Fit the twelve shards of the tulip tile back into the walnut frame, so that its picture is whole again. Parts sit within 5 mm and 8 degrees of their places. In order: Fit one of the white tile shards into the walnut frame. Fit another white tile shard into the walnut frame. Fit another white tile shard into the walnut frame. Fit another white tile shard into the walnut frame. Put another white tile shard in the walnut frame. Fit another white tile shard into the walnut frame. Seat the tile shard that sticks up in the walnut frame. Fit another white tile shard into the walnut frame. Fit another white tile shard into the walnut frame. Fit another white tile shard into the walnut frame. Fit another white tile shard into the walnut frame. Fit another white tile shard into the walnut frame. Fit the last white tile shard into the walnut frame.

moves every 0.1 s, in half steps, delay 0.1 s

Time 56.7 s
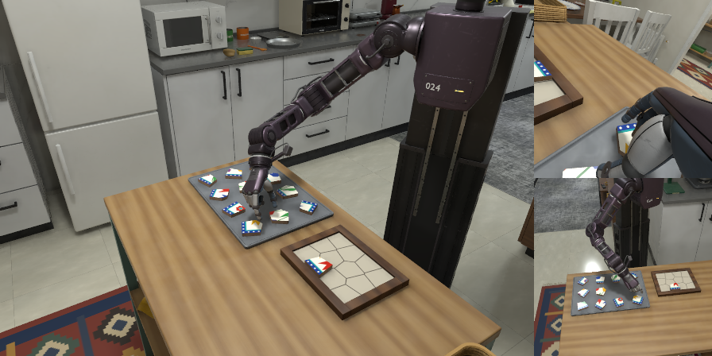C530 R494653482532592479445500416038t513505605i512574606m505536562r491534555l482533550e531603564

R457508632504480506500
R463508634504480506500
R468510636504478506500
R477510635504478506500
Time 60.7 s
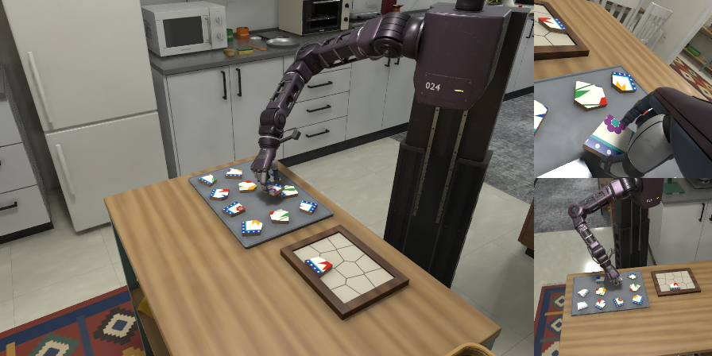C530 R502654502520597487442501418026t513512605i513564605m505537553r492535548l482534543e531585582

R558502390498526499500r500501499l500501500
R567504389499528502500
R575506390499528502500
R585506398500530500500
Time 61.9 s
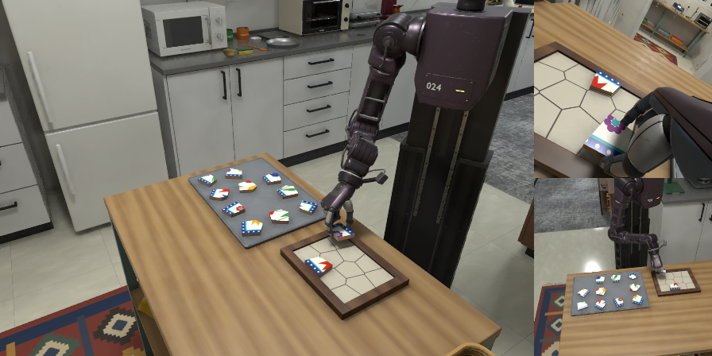C530 R543657457511597479411500454026t513512605i513564605m505537553r492536547l482535543e570628544

hold
hold
R496518498501498498500
R496530498503498497500
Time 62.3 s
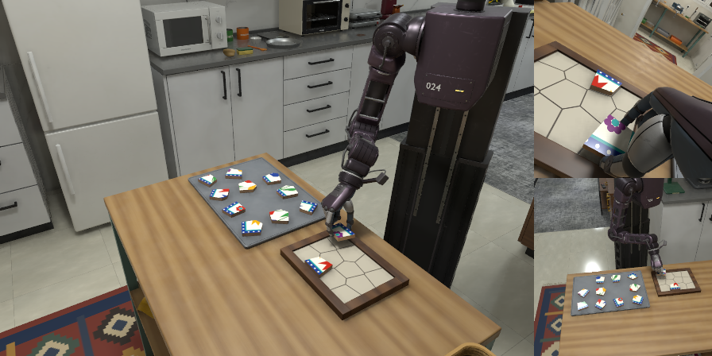C530 R543657456511597479411500454026t513512605i513564605m505537553r492536547l482535543e570628544

R496528498503500497500
R498518499
R497510501
hold
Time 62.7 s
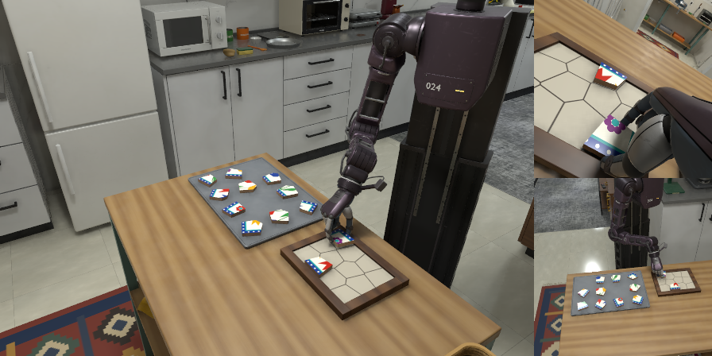C530 R543661456512597480411502454026t513512605i513564605m505537553r492536547l482535543e570629544

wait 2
R498504504
Rt501508499i501493499
R498502504t500503500i500497500
Rt500499500i500501500
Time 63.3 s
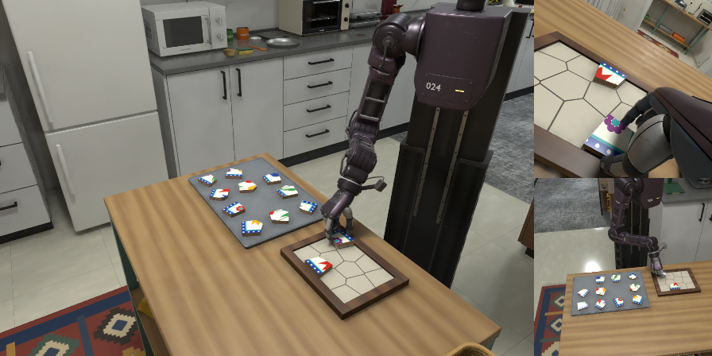C530 R543661456512597480411502454026t513512605i513565605m505537553r492536547l482535543e570628544

R497500503t500497500i500503500
R497500501t500495500i500504500
R497500501
R499498502t500498500i500503500m500499503r500499502l500500501
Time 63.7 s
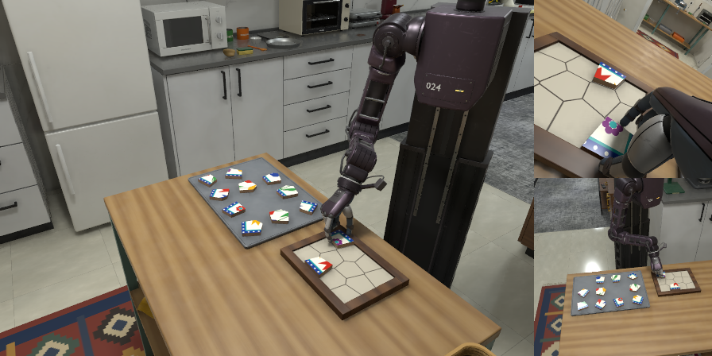C530 R543661457512597480411502454032t513508605i513568605m505537553r492536547l482535543e570628544

R497488501m500499506r500498505l500500503
R497476501t500495500i500507500m500499506r500500504l500499503
R497468501t500491500i500510500m500500505r500500502l501498504
R497468501501500498500t499492500m500500504r500500502l500499503
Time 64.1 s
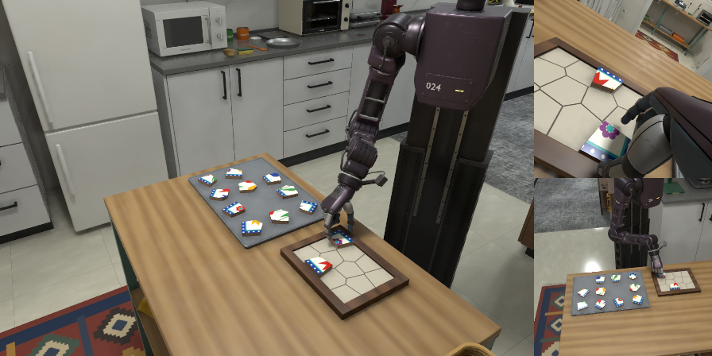C530 R543656457512597480411502454040t513504605i513575605m505536560r492535551l482534546e569629544

R497480501
hold
Rr500500502l500500501
hold
Rr500500502l501499502
R494504504502500501500
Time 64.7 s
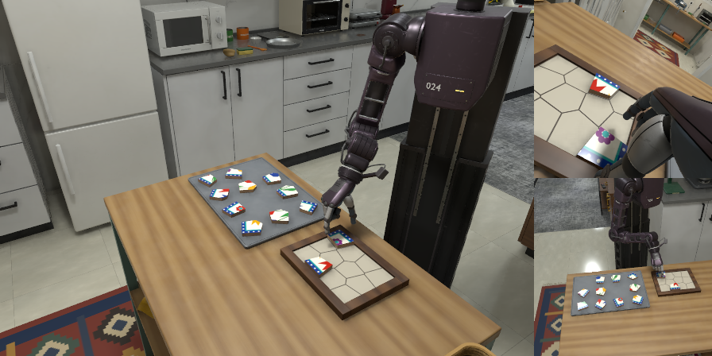C530 R543653457513597480411503454047t512499605i513580605m505536562r492534554l482533549e569629543

R481504514504500506500e516504492
R459508537510498513500e530504499
R433512568518498520500e548502509
R413516603527498528500e562500517
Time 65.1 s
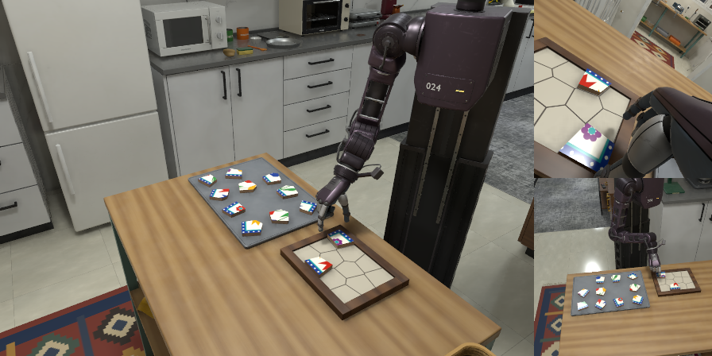C530 R536654464506599487412499453047t512499605i513580605m505536562r492534555l482533550e572629545

R402520639538498533500e573496523
R407522670551498534500e577494527
R422520682557500530500e576490526
R441512672556500523500e569488522
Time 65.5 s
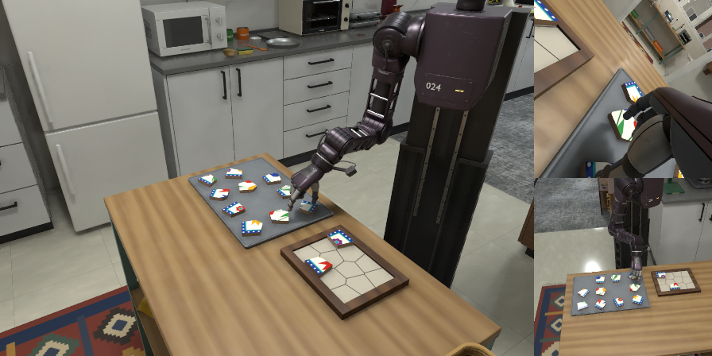C530 R517657495484597517413495451047t512499605i513580605m505536562r492534555l482533550e584627553

R462506640548500515500e557488513
R478502590533500509500e542492504
R490504541e528498494
hold
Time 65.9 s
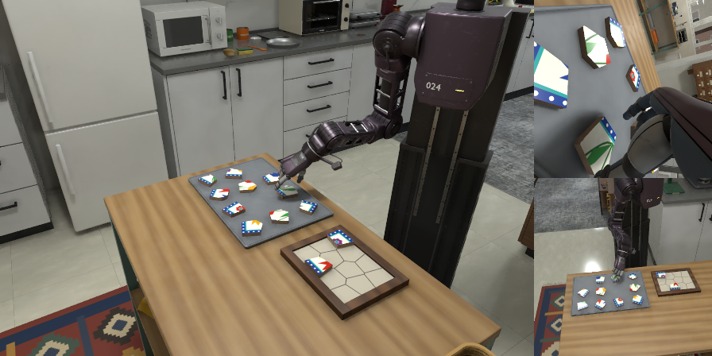C530 R512657516477589539413500450047t512499605i513580605m505536562r492534555l482533550e590625556

hold
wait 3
R496504498
hold
R498504499
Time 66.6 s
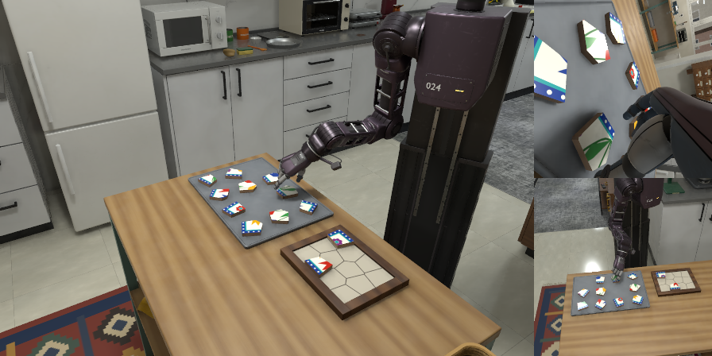C530 R512657516477589539413500450047t512499605i513580605m505536562r492534555l482533550e590625555

hold
hold
R497524501e507498503
R497542501503498499500e501494513
R497542501e498494514
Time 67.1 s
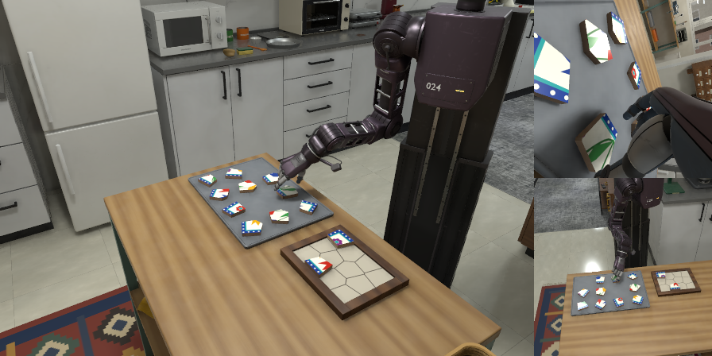C530 R512660516477589539413500450047t512499605i513580605m505536562r492534555l482533550e589625557

R497530501t500504500i500494500e503496508
Rt500510500i500488500e508500501
Rt500510500i500488500
Rt500509500i500489500
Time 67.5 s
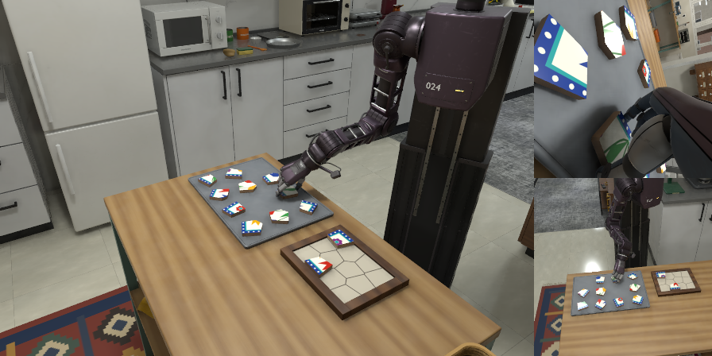C530 R512664516477589540414500450036t512505605i513571605m505536562r492534555l482533550e587624560

Rt500499500i500498500
Rt501504500i501493500m500500499r500500499l500500498
R497502501t501508500i501491500m500500497r500500497
R498488499l501500498e500496506
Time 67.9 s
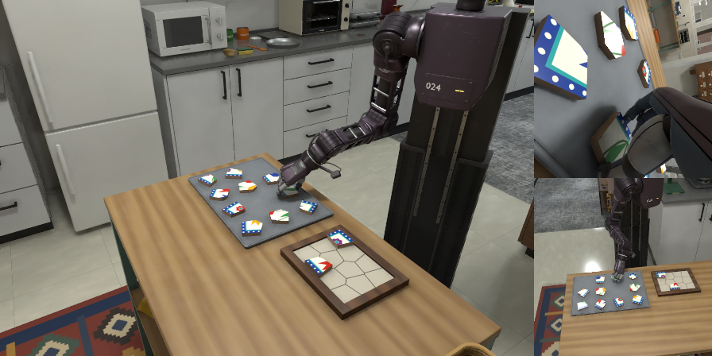C530 R512663516477589540414500450036t513504605i513570606m505536561r492534554l482533549e587624560

R498472495500496500500t500510500i501491499m500500497l501500498e485492520
R499468482500478500500i500491499m500500497r500500498e477488530
R501474470500460500500r500500498l500500498e476486533
R507484457500446500500m500500497r500500498l500500498e467482538
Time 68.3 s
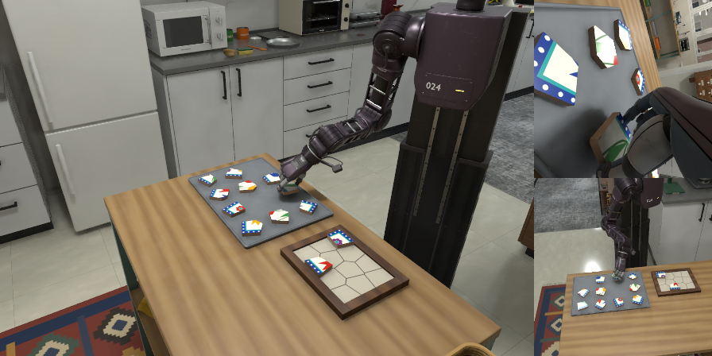C530 R513657513472589536421500439036t513504605i513569605m505536557r492534551l483533547e581621566

R508492449498440499500
R509498445499436497500m500500497r500500498l500500498
R509498445501436498500
R514500445500434500500
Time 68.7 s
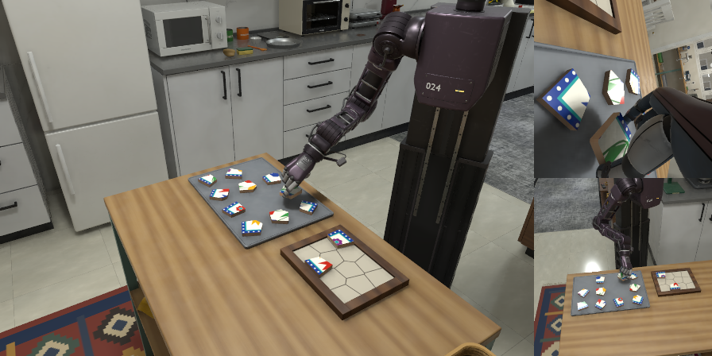C530 R514655501460589522453501412036t513504605i512569605m505536554r492534549l482533545e568616574

R516500446498434499500t499510500m500501499r499501498l500501499
R517500447498434499500
R518500445500434500500
R519502443501434498500
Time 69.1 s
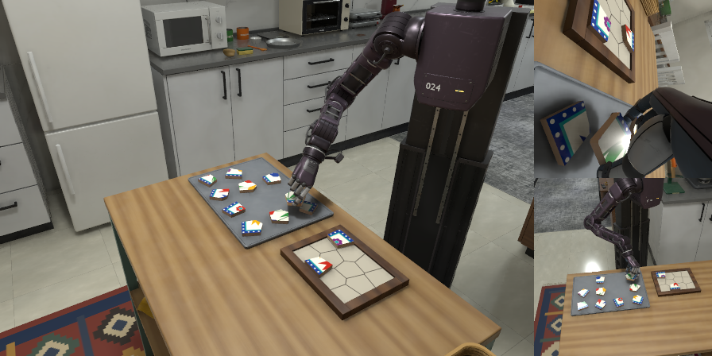C530 R518655490454589502497500400036t512505605i512569605m505537553r491535548l482534544e551607578

R520502446499436497500
R522500446499436497500
R523502449498434499500
R523502449498434499500
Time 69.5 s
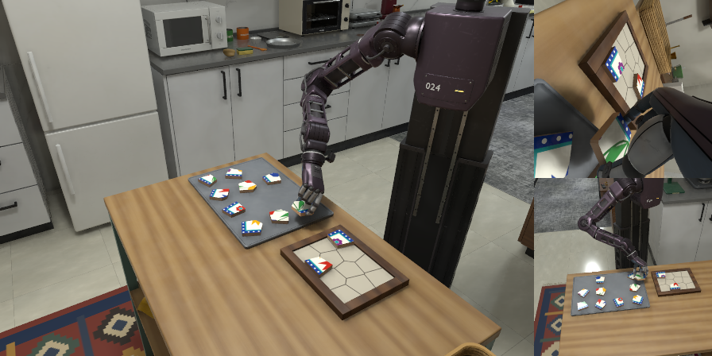C530 R524654477459589480546501411036t512505605i512569605m505537553r491535547l482534544e531597572

R522502451501436498500
R521502453501436498500e447486429
R523504453500434500500
R525504454498434499500
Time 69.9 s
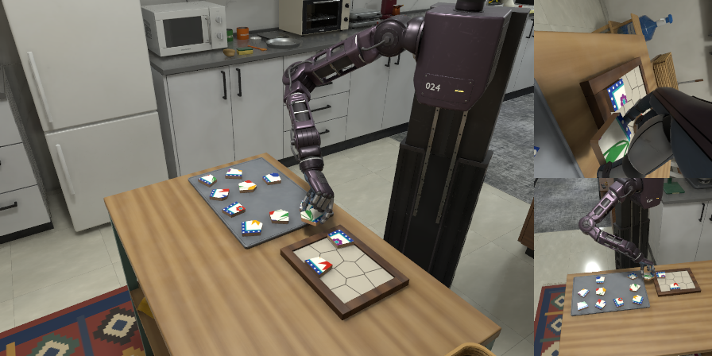C530 R529654468469589466575501434036t512505605i512569605m505537553r491535547l482534544e519591559

R527504455499434497500
R527504455499434497500
R528504457499434497500
R527504459500434500500
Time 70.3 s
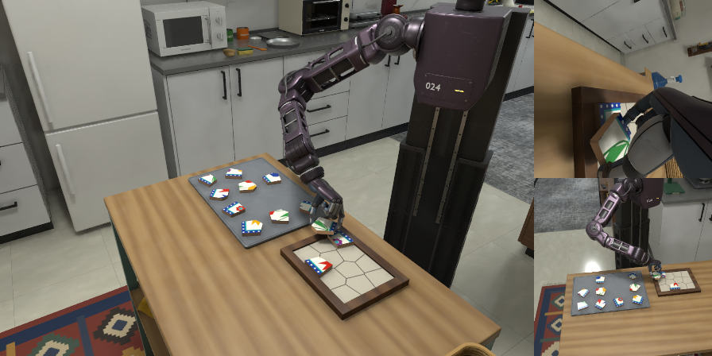C530 R536655458488589456597500474036t512505605i512569605m505537553r491535547l482534544e517596546

R527506459500434500500
R527506461500436500500
R528506464500436500500e508512395
R527506466500440500500e502496393
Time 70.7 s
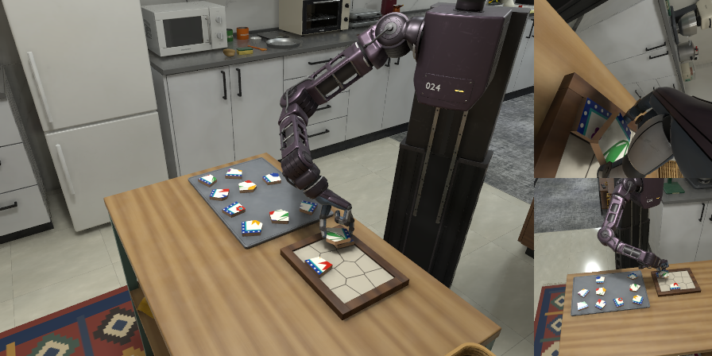C530 R544655449511589456597500524036t512505605i512569605m505537553r491535547l482534544e518600528

R524508469500444500500e502484395
R516510476502456501500e505482413
R510510485502470501500e506484433
R505508493500484500500e505490457
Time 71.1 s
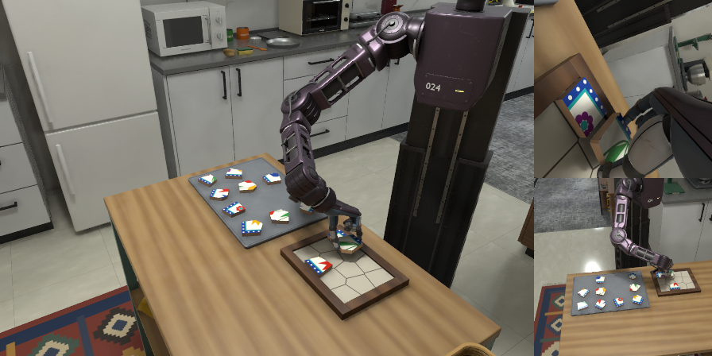C530 R547657445522589461587500548036t512505605i512569605m505537553r491535547l482534544e518597512

Rt501510500m500501499r500501499l500501499
hold
hold
R499502502
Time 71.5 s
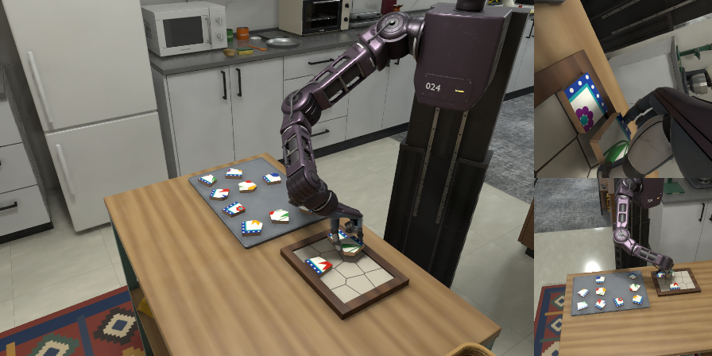C530 R548657444523589461586500551037t512504605i512569605m505538552r491536547l482535543e518597511

hold
hold
R500500504
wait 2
R497502501
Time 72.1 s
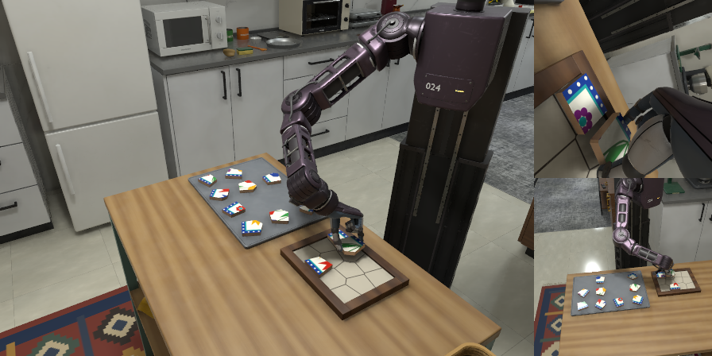C530 R548657445523589461586500550037t512504605i512569605m505538552r491536547l482535543e518597511

hold
R499504502499500502500
R502510501501500503500
R501518503501500503500e506498481
R501524503e506498479
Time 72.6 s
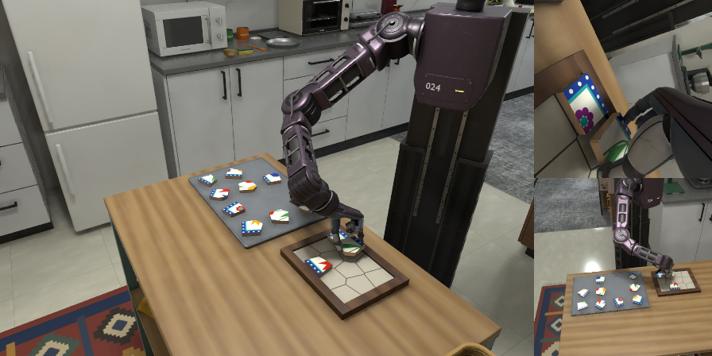C530 R548658445522590461586501550037t512504605i512569605m505538552r491536547l482535543e518597511

R499522502e506500481
R499514502e506502485
hold
hold
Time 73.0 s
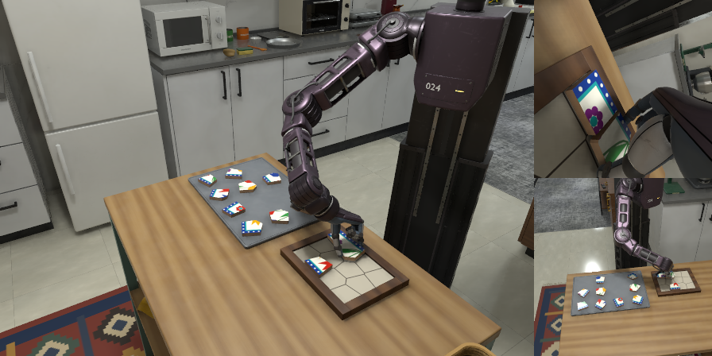C530 R548661445522590461586501550037t512504605i512569605m505538552r491536547l482535543e518596510

hold
R500502504
R500502506t501508500i501493500e499494491
R500502506t500503500i500498500e497492490
Rt500499500i500501500
Rt500497500i500503500
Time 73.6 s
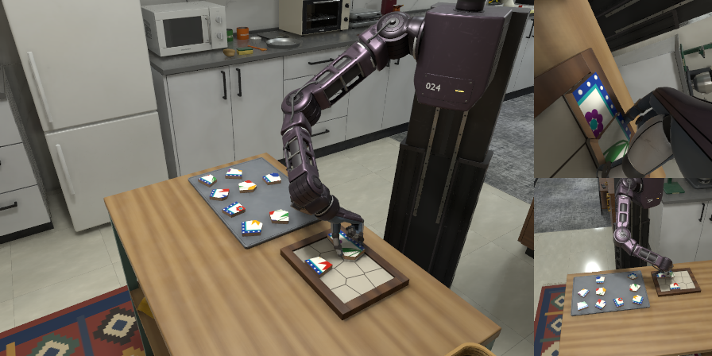C530 R549661445522590461586501550037t512504605i513570605m505538552r491536547l482535543e517596510

Rt500496500i500503500
hold
Rt500501500i500505500m500499504r500500502l500500502
R499500502t500502500m500499505r500499503l500499502
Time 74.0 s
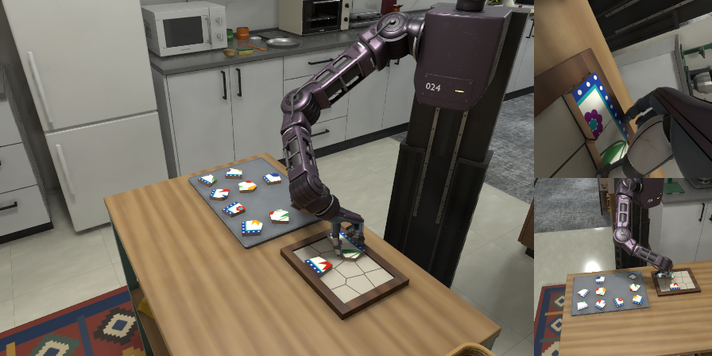C530 R549661445522590461586501550043t512500605i512573605m505538552r491536547l482535543e517595510

Rm500500505r500498506l501498505
R499498502m500500505r500499505l500499503
R497496503500502500500t500499500m500500505r500500503l500500502
R497482503t500499500m500499504r500500502l500500501
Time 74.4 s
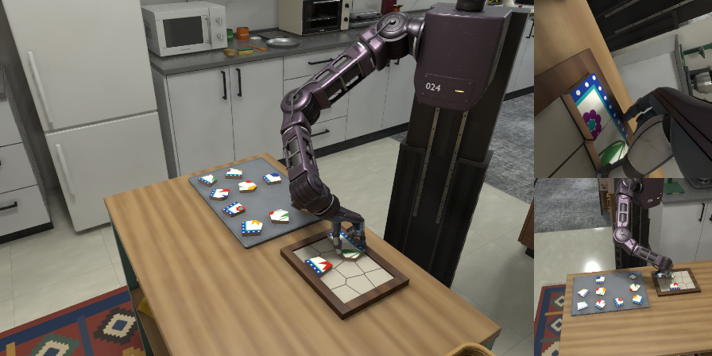C530 R549660445522590461586501550042t512502605i512577605m505537559r492534552l482533547e517595511

R494470509502504501500t500502500i500497500r500500503l501500503
R486468524511516505500t500504500i500496500r500500502
R474478543519530508500t500503500i500498500r500500502
R463488558527540509500t500503500i500497500r500499500
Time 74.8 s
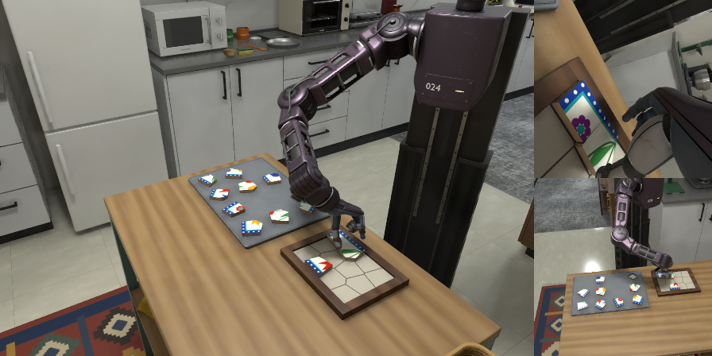C530 R547655448517592464590501544039t512504605i513574605m505537562r492534555l482533550e513591516

R459494568531546508500t500498500i500501500
R458498571532548507500t500503500i500495500r500500499
R459502574533548505500t500499500i500501500r500501500
R458504578533548503500e486472546
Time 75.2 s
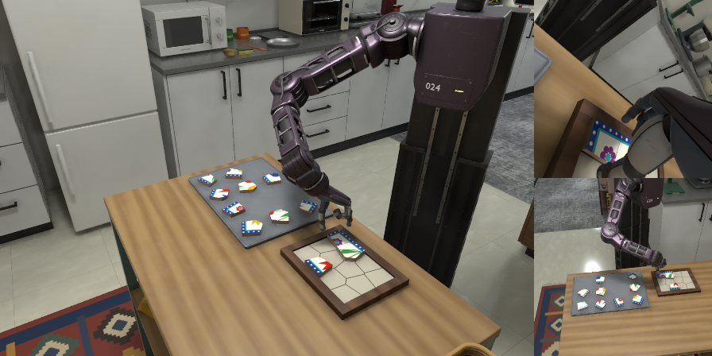C530 R539653462502598481599500513036t512505605i513572606m505537562r492533555l482533550e509586529

R459506578533548498500r500500501e488472545
R461510581532546496500
R463514584533546494500
R467514582532544491500
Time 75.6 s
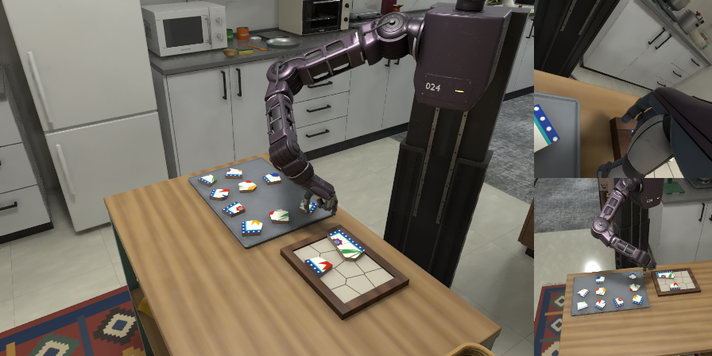C530 R530655481502600506597500476039t512504605i513574606m505537562r492534556l482533550e507581540

R472514575528540490500
R480518561521532491500
R485520543514524493500
R493514523508512497500
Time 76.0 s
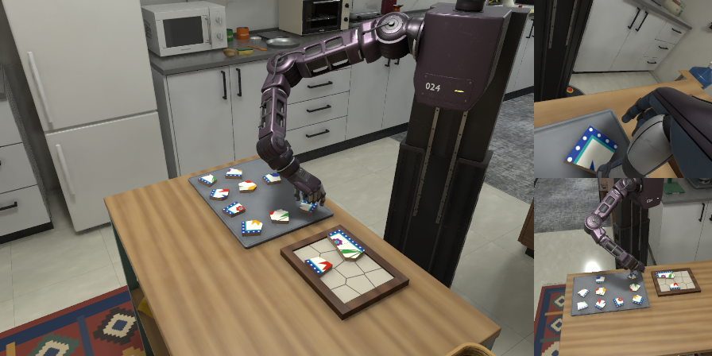C530 R527657493510598519590500456039t512504605i513574605m505537562r492534556l482533550e508579547

R494508509
hold
R497504501500500500500
hold
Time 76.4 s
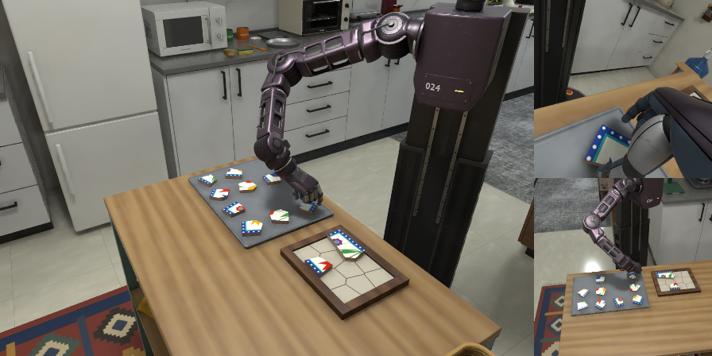C530 R526658495511597521588500452039t512504605i513574605m505537562r492534556l482533550e508579548

R497512503
R495526502
R496534500501500498500
R496530498
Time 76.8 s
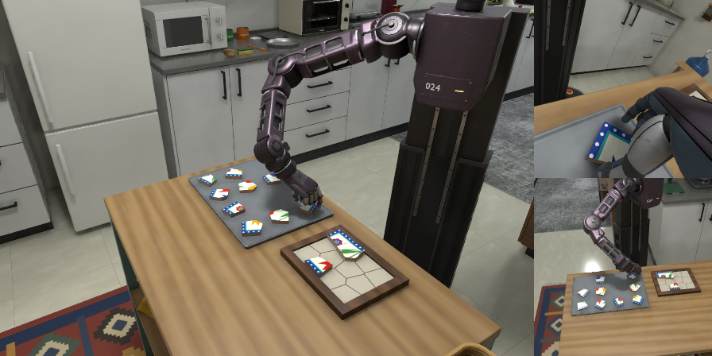C530 R526661495512597522588500452039t512504605i513574606m505537562r492534556l482533550e509581547

R497520501t500510500i500489500
hold
Rt500510500i500489500
R497504501t500501500i500499500
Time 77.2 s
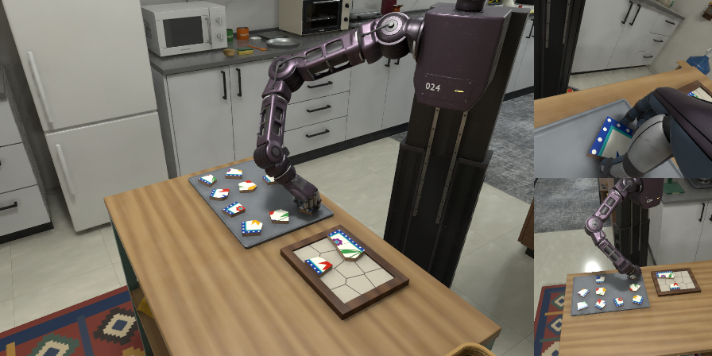C530 R526663495512597522588500452028t512511605i512566606m505537562r492534556l482533550e509583546

Rt501502499i501495499r500500499
Rt501507499i501491498m500500497r500500497l500500498
R497494501t501508499i501490498
R496478498t501511499i501490499
R496466483500512500500m500500497r500500498l501500498
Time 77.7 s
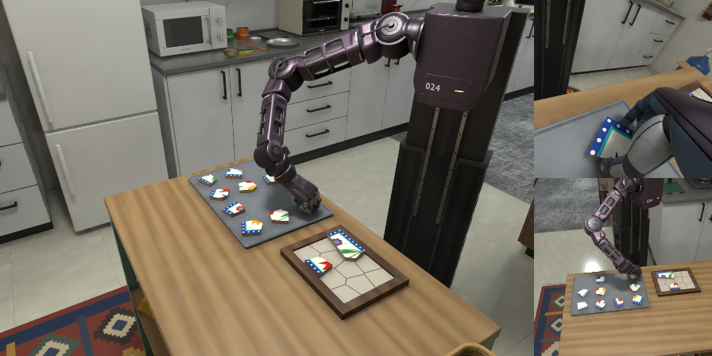C530 R526660494512597522588500452027t513511604i513564605m505537559r492534553l482533548e509582546

R495468455500532500500r500500498
R497478428500550500500t500511499m500500497r500500498l501500498
R498488410500560500500e495498476
R501492401498566499500m500500497r500500498l500500498
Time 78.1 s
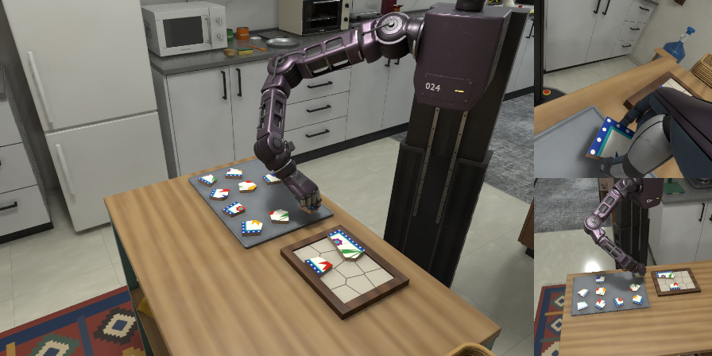C530 R526655479518597517566501425027t512511605i513564606m505537556r492533551l483533546e508580545

R505494403498570499500
R507498403500570500500
R507500408499570502500m500501498r500501498l500501498
R511500409499568502500
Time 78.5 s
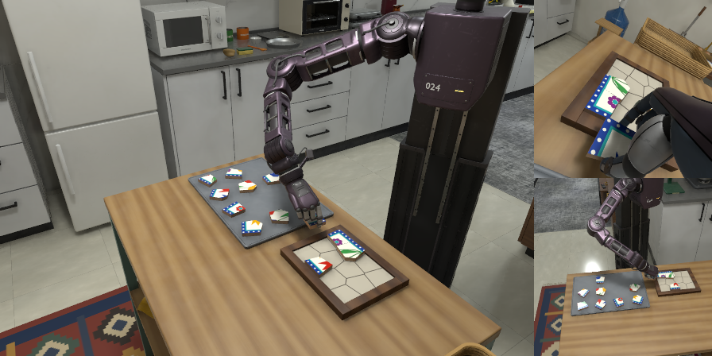C530 R528655462523597508529501404027t512511605i513564606m505537554r492533549l482534544e508581539

R515498411498566499500e508528454
R518498412498566499500
R516502414498568499500i501490498r499501499l500501499
R514502413497570501500
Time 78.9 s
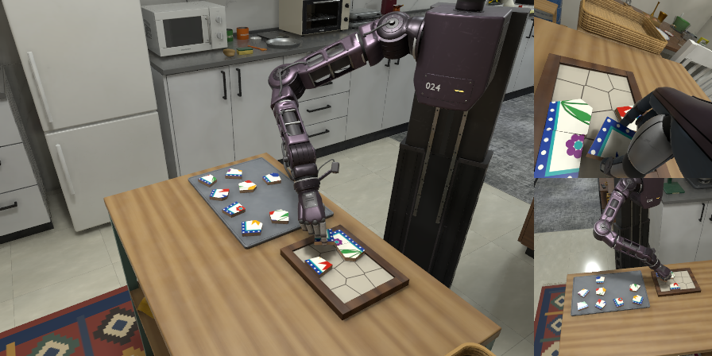C530 R533654441525597495478501402027t512511605i513564605m505538552r492535547l482535543e510589532

R514504417497572501500
R516506418499572502500
R517508421499572502500
R518510423501568503500e575556395
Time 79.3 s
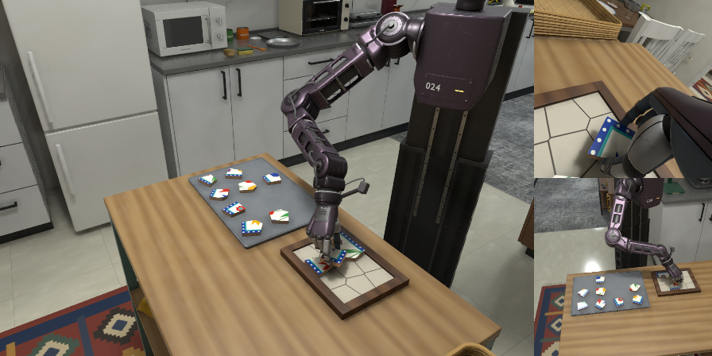C530 R536654426520597485440500420027t512511605i513564605m505538552r491535547l482535543e521603519

R517510427501566503500e575538390
R515510437501556503500e573524396
R513512453500544500500
R509512473500528500500
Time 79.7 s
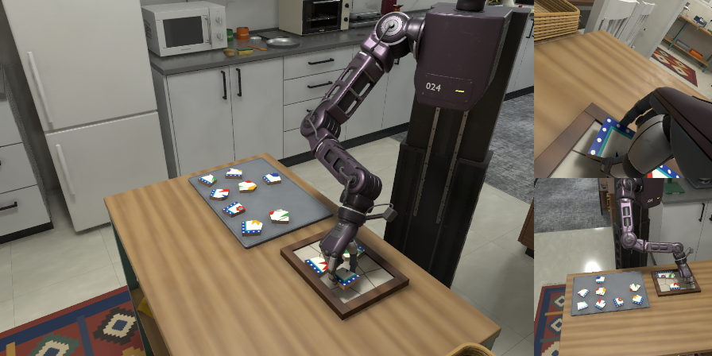C530 R539656412513597479413501451027t512511605i513564605m505538552r491535547l482535543e533609503

hold
hold
R497502503500502500500
hold
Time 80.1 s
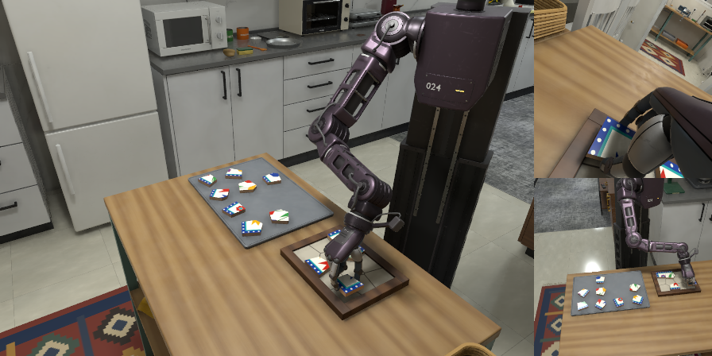C530 R539657411512597478411500454027t512511605i513564605m505538552r491535547l482535543e536610500

R499502502
R499504502
R498512506500498500500
R497524507500496500500
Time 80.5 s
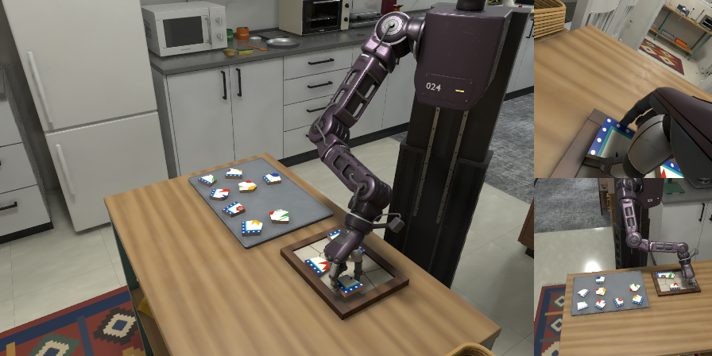C530 R539657411512597478411500454027t512511605i513564605m505538552r491535547l482535543e536610500

R497524507
R498518504
R499510502
hold
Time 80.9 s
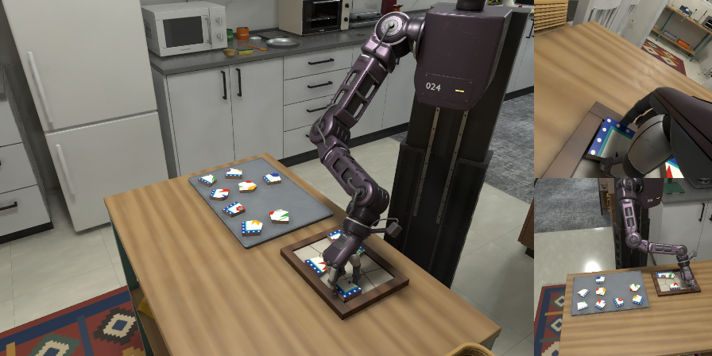C530 R539661412512597479412500453027t512511605i513564605m505538552r491535547l482535543e537611501

hold
R500500500498500499500
Rt501508499i500493499r500501500
R498500499498500499500t500503500i500498500
R497500501t500499500i500501500r500499500
